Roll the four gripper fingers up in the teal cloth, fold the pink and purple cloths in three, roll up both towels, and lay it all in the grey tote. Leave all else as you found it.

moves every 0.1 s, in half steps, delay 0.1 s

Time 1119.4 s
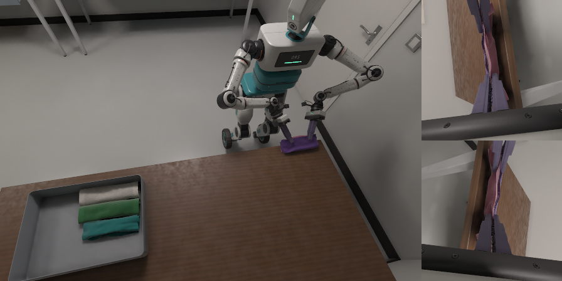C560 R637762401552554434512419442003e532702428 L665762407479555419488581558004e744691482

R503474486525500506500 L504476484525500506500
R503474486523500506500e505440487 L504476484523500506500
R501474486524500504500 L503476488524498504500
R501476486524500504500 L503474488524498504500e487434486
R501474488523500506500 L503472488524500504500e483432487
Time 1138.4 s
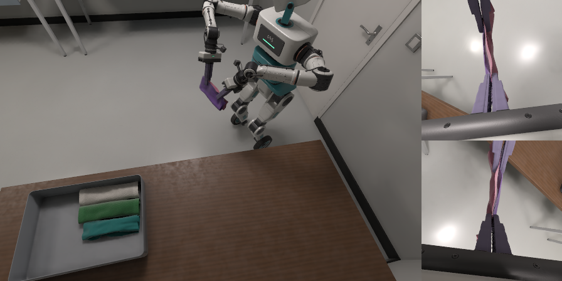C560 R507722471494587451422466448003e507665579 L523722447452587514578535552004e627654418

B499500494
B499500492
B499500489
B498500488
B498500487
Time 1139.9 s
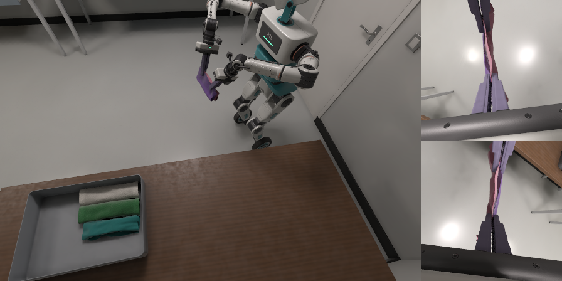C560 R500722492487587452415466461003e517665598 L512722465455587521585535539004e611654421

B499500488
B499500490
B499500492
B499500494
hold
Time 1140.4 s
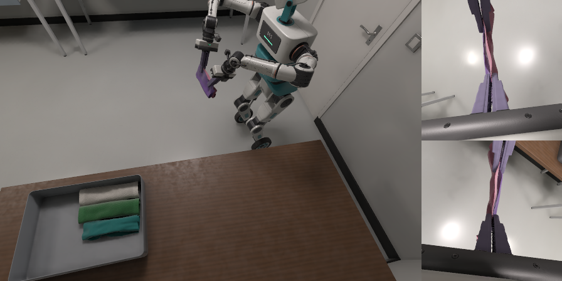C560 R499722496485587453413465464003e519665603 L510722470456587523587535536004e607654422

B499500499
B499500498
B500500496
hold
B504500499
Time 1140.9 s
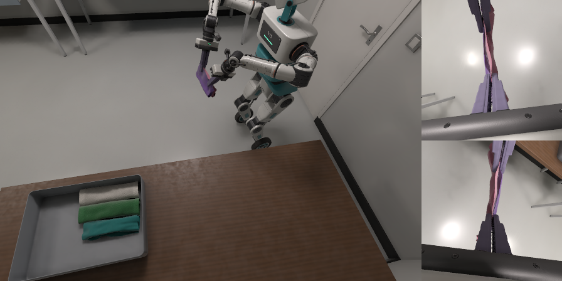C560 R498722498485587453413466465003e520665604 L509722471456587523587535536004e606654422

B514500500
R498500500 B526500500
B538500500
B547500500
B554500500
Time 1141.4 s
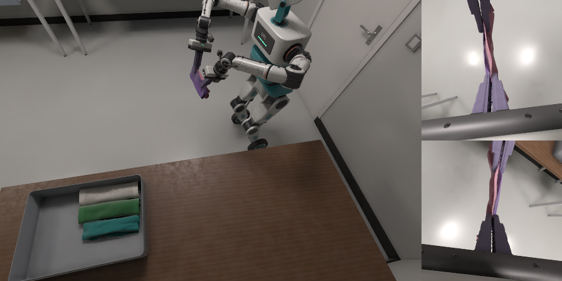C560 R484722492485587453413465465003e505665598 L495722465456587523587535536004e591654416

B559500500
B563500500
B564500500
B563500501
B560500501
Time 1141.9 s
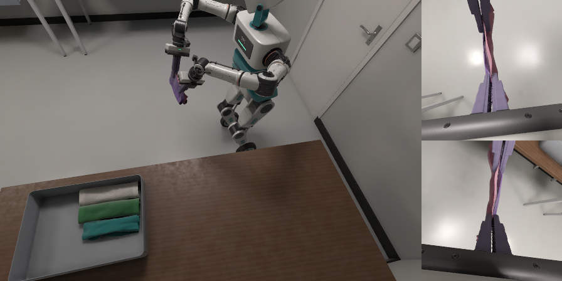C560 R452722479485587453413466464003e474665585 L463722452456587523587534536004e559654403

B554500500
B546500500
B537500500
B527500500
B515500500
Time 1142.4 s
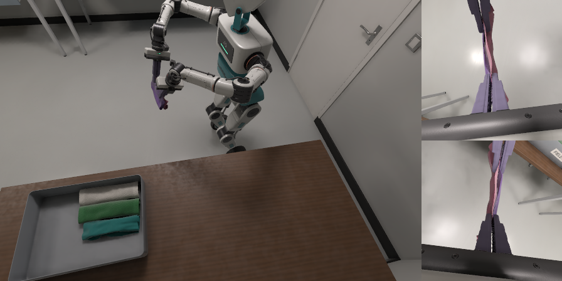C560 R430722470485587453413466464003e451665576 L441722443456587523587534536004e537654394

hold
hold
B500500500
B502500500
B503500500
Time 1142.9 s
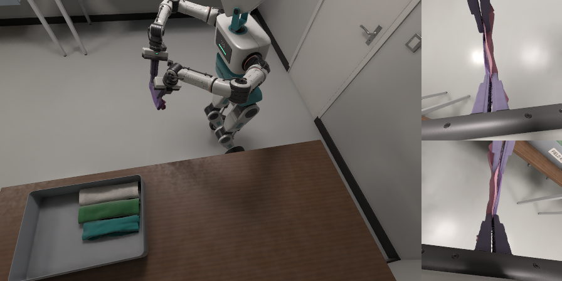C560 R429722469485587453413465464003e450665575 L440722443456587523587535536004e536654394

B504500500
B504500500
B505500500
B505500500
B505500500
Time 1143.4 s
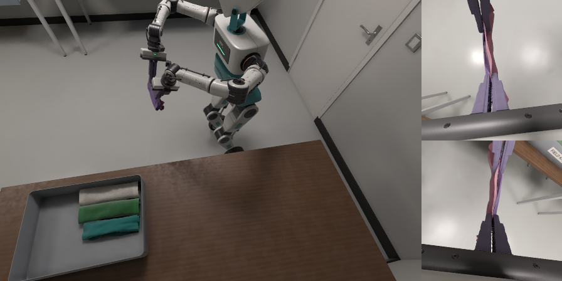C560 R427722468485587453413466464003e448665575 L438722442456587523587535536004e534654393

B506500500
B507500500
B507500500
B507500500
B507500500
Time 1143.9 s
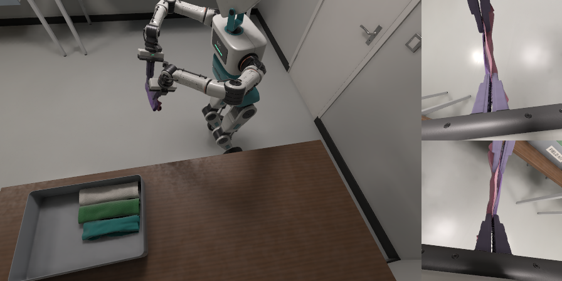C560 R423722467485587453413466464003e445665573 L434722441456587523587535536004e531654392

B508500500
B509500500
B509500500
B509500500
B510500500
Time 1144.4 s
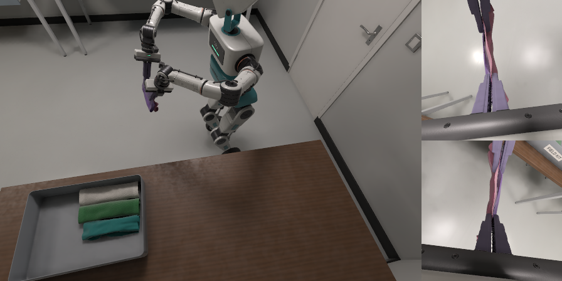C560 R419722465485587453413466464003e440665571 L430722439456587523587535536004e526654390

B510500500
B510500500
B510500500
B511500500
B511500500
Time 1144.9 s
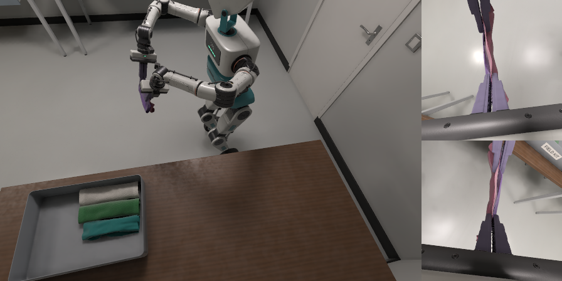C560 R414722463485587453413465464003e435665569 L425722437456587523587535536004e521654388

B511500500
B511500500
B511500500
B511500500
B510500500
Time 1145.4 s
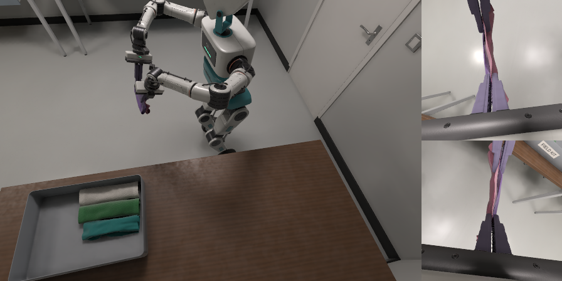C560 R408722461485587453413466464003e429665567 L419722434456587523587535536004e515654385

B510500500
B511500500
B511500500
B510500500
B510500500
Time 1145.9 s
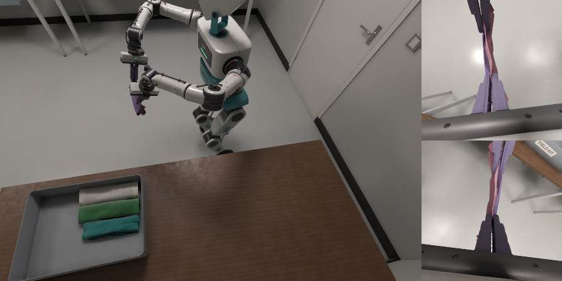C560 R402722459485587453413466464003e424665565 L413722432456587523587535536004e510654383

B510500500
B509500500
B509500500
B509500500
B508500500
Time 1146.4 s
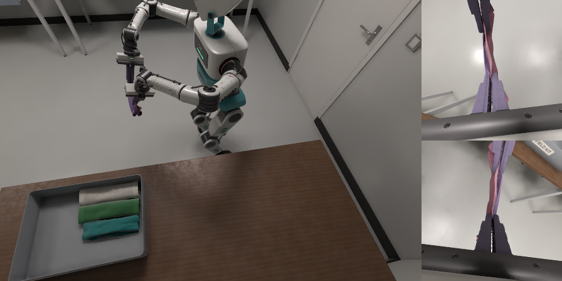C560 R398722457485587453413465464003e419665563 L409722430456587523587535536004e505654381

B508500500
B508500500
B507500500
B506500500
B506500500
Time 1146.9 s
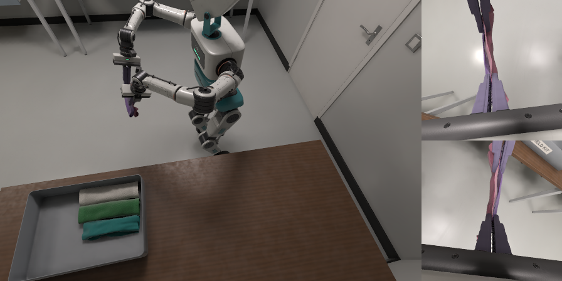C560 R394722455485587453413466464003e416665561 L405722429456587523587535536004e501654380

B506500500
B505500500
B504500500
B504500500
B503500500
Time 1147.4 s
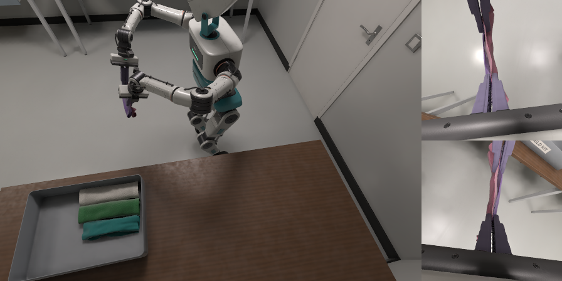C560 R392722454485587453413465464003e413665560 L403722428456587523587535536004e499654379

B502500500
B502500500
hold
hold
B503500500
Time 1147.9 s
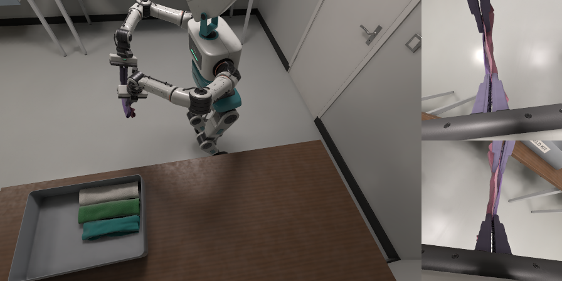C560 R391722454485587453413466464003e412665560 L402722428456587523587535536004e498654379

B511500500
B522500500
B534500500
B544500500
B552500500
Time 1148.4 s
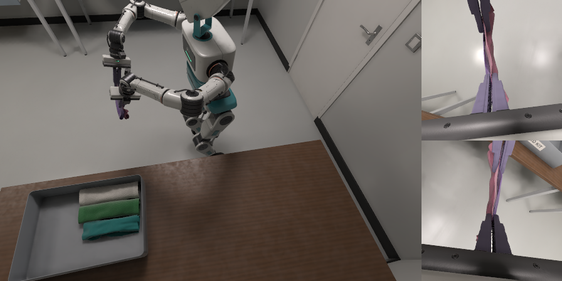C560 R378722449485587453413465465003e399665555 L389722422456587523587535536004e485654373

B558500500
B562500500
B564500500
B564500500
B563500500
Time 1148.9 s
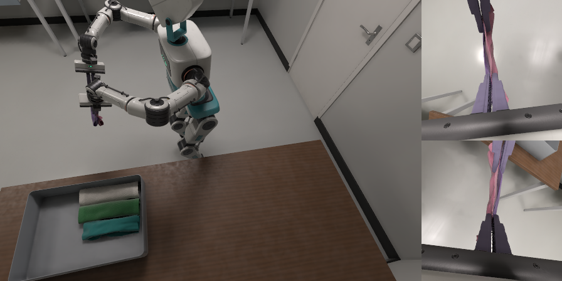C560 R346722436485587453413466464003e368665542 L357722410456587523587535536004e454654361

B559500500
B552500500
B543500501
B534500501
B524500500
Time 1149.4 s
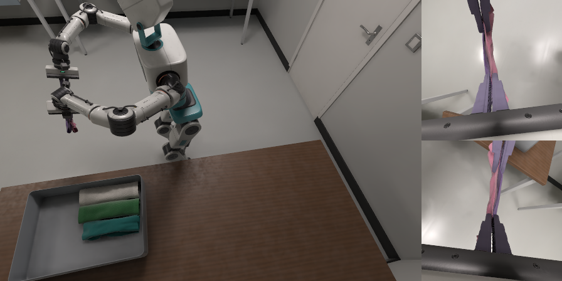C560 R321722426485587453413466464003e342665532 L332722399456587523587534536004e429654350

B513500499
hold
hold
B500500501
B502500501
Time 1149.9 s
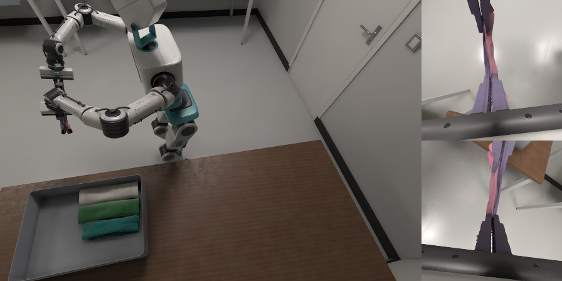C560 R318722425485587453413465464003e340665531 L329722398456587523587535536004e426654349

B503500500
B504500499
B505500500
B505500500
B505500500
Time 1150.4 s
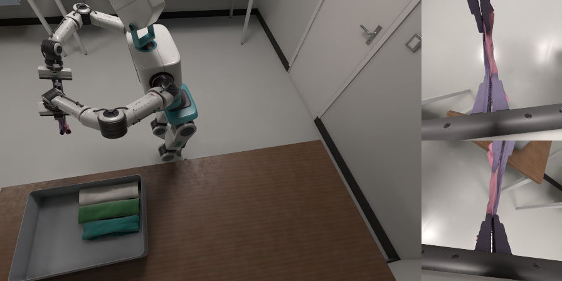C560 R316722424485587453413466464003e338665530 L327722397456587523587535536004e424654348

B505500500
B506500500
B506500500
B507500500
B508500500
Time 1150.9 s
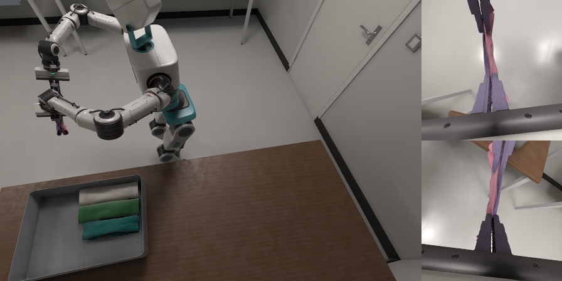C560 R313722423485587453413466464003e335665529 L324722396456587523587535536004e421654347

B508500500
B508500500
B509500500
B509500500
B509500500
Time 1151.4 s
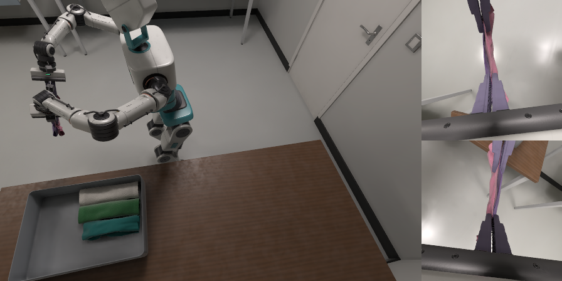C560 R309722421485587453413466464003e330665527 L320722394456587523587535536004e416654345

B510500500
B510500500
B510500500
B510500500
B511500500
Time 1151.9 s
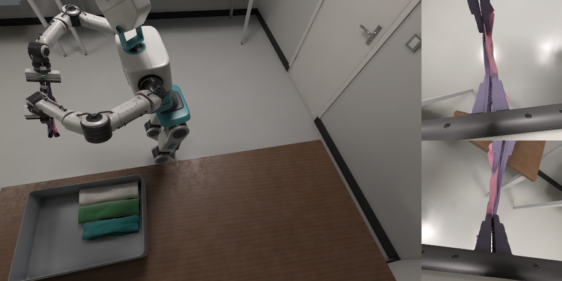C560 R304722419485587453413466464003e325665525 L315722392456587523587535536004e411654343

B511500500
B511500500
B511500500
B511500500
B510500500
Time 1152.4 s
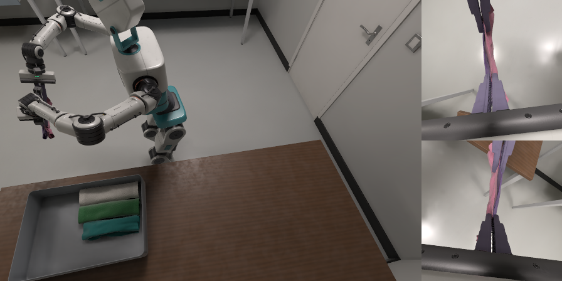C560 R298722417485587453413466464003e319665523 L309722390456587523587535536004e405654341

B510500500
B511500500
B511500500
B510500500
B510500500
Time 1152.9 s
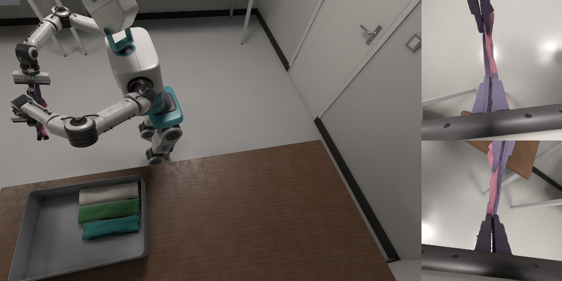C560 R293722414485587453413466464003e314665520 L304722388456587523587535536004e400654339

B510500500
B510500500
B509500500
B509500500
B509500500
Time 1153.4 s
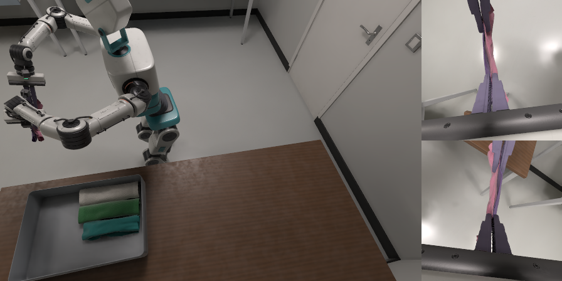C560 R288722412485587453413466464003e309665518 L299722386456587523587535536004e395654337

B509500500
B508500500
B507500500
B507500500
B506500500
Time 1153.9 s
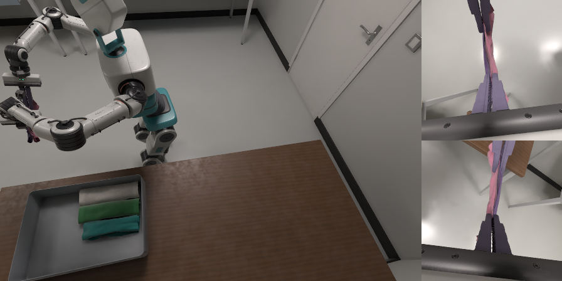C560 R284722411485587453413466464003e305665517 L295722384456587523587535536004e391654335

B506500500
B505500500
B505500500
B504500500
B504500500
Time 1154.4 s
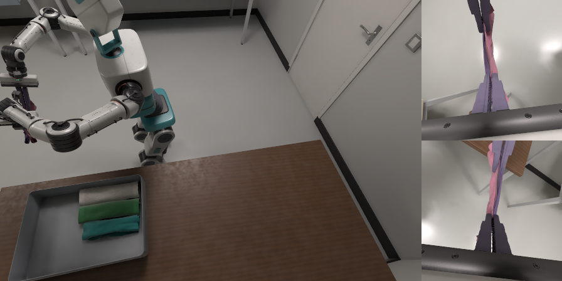C560 R281722410485587453413466464003e303665516 L292722383456587523587535536004e389654334

B503500500
B503500500
hold
hold
hold
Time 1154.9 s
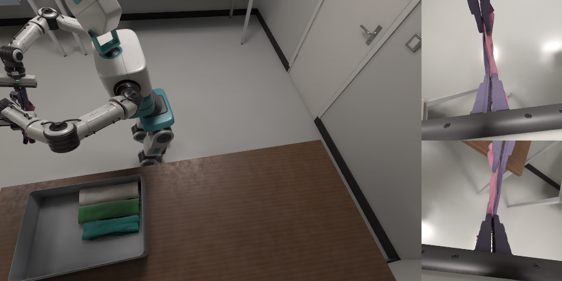C560 R280722409485587453413466464003e301665515 L291722383456587523587535536004e388654334

B504500500
B514500500
B526500500
B537500500
B547500500
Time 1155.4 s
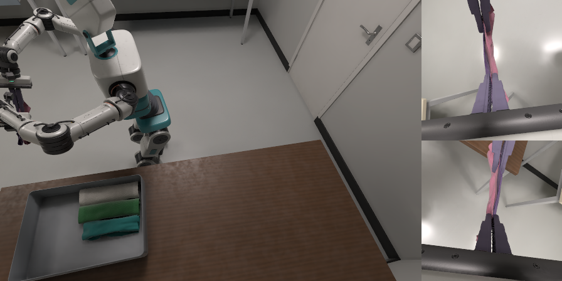C560 R271722406485587453413465464003e292665512 L282722379456587523587535536004e378654330

B555501501
B560501501
B563500500
B564499500
B563500500
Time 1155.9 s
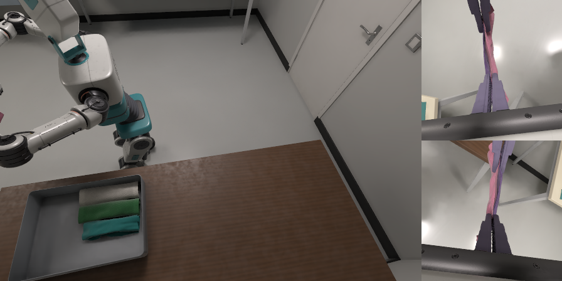C560 R240722393485587453413466464003e261665499 L251722366456587523587535536004e348654318

B559500500
B553500500
B545500500
B536500500
B525500500
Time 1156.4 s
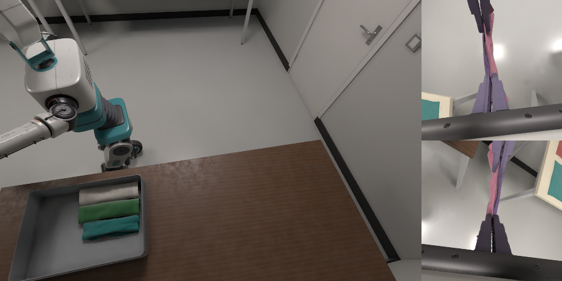C560 R214722382485587453413466464003e236665488 L225722356456587523587534536004e322654307

B513500500
B503500502
B500500507
B502500514
B504500521
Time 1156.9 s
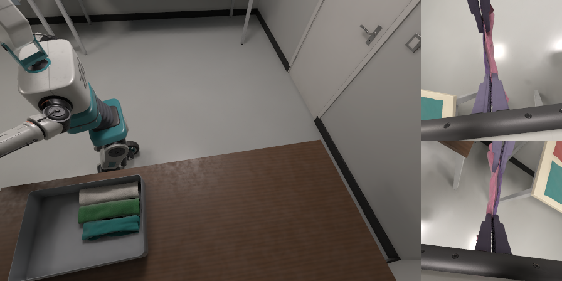C560 R213722378486587452414465462003e231665485 L224722352455587522586535538004e322654305

B506500529
L500500498 B508500536
R502500499 B509500542
R500500498 L501500496 B509501548
L502500499 B510501555
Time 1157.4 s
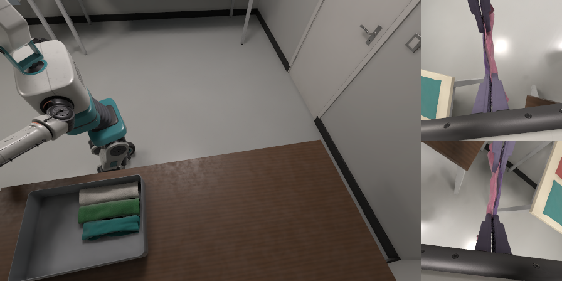C560 R218722358493587451420466450003e221665466 L233722334453587515580535550004e336654302

B511501560
B512500565
L500500498 B513500569
R500500500 B514501573
L502500499500498498500 B515501576
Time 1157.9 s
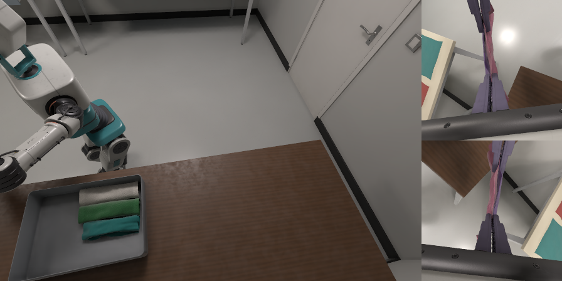C560 R234722325506587451435466432003e210665431 L255722306450587503565535568004e363655301

R500500498 B515501579
R500500500 B515501580
B515502582
R502500500500498500500 B515502583
B515501582
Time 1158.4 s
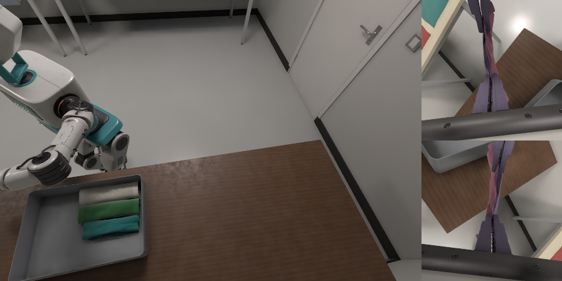C560 R265722292521587455460466415003e209665385 L291722280452587488540534585004e395654309

B515501581
R498498501 B515501580
B515501579
B514501576
B514501572
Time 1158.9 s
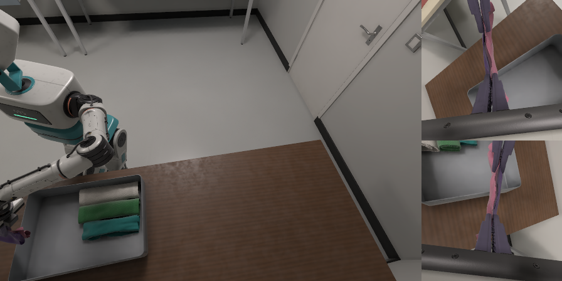C560 R303722271533587464487466407003e222665343 L332722267458587474512534593004e422654326

L500500500 B513501568
B512500563
B511500558
B510501553
B508501547
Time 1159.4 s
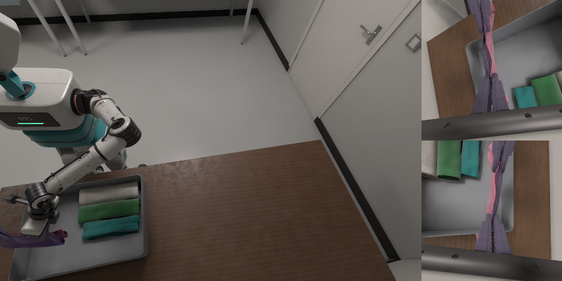C560 R336722263541587472510466407003e240665314 L364722266466587465490534594004e439654344

L500500500 B507500541
R498498501 B506500534
B505500527
R498500500 B504500520
L500500500 B503500513
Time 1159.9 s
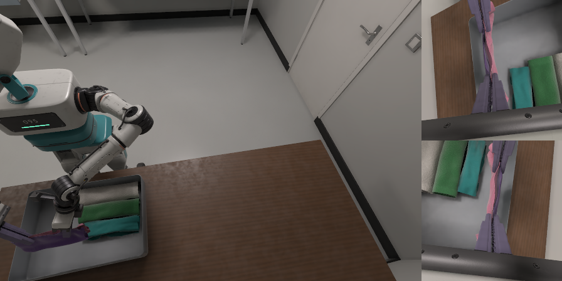C560 R353722262544587478521466408003e252665301 L381722269470587461479534592004e445654355

R496500499500502500500 L498500500
L498500500500502500500
hold
hold
hold
R493508480500502502500 L493508478500500498500
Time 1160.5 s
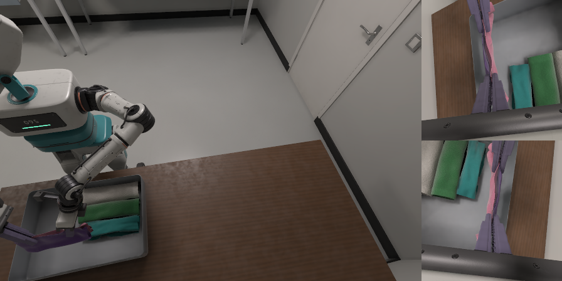C560 R354722262544587478521466408003e253665300 L382722269470587461479534592004e446655356

R484516459499502504500 L484516457501500496500
R481522452499502504500 L482522450501500496500
R482524456499504504500 L485522453499500496500
R486526464499504506500 L487524460499498496500
R488528466499502506500 L488526464499498496500
